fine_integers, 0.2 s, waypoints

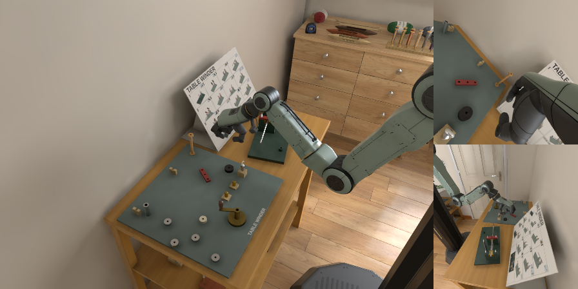R 641 -193 113, 4 -14 -99, 100 -1 5, 16, tips 22 32 129, 23 82 130, 8 52 90, -13 48 79. Base. Camera 332 761 976, 26 -70 -66, -94 -34 -2
64103,-19338,11289,21424,21124,-1018,1615,2195,3154,12863,2295,8156,13029,794,5201,8961,-1338,4818,7935,0,0,0

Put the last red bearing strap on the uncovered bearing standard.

66702,-14367,10203,16809,24887,-601,1608,2206,3227,12869,2294,8063,13013,796,5207,8895,-1338,4818,7946,1,1,-12
